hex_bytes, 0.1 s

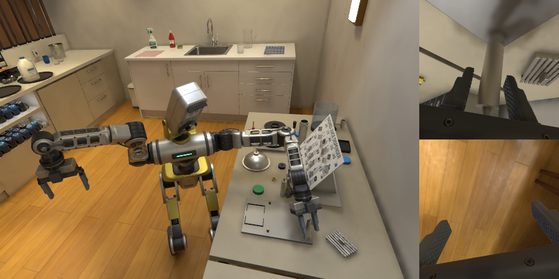R -554 601 638, 0 100 0, 96 0 29, 110. L 329 858 613, 15 82 -55, 96 0 27, 42. Base. Camera 941, -4 55 83, 100 8 0

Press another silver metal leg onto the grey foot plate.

8008008008008008000008008008008008008009E6800800800
